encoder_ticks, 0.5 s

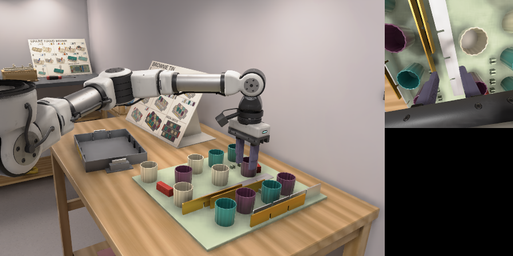R joints -40 96 86 86 84 94 130, 809 -36 86, 1 0 -100, -5 100 0, 39. Torso joints 578. Base. Camera 218 -647 467, 53 79 -32, 84 -55 3
1595,3144,3030,3031,3007,3116,3531,39,578,0,0,2048

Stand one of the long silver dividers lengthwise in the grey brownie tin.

1587,3134,3041,3039,3016,3109,3536,48,578,0,0,2048
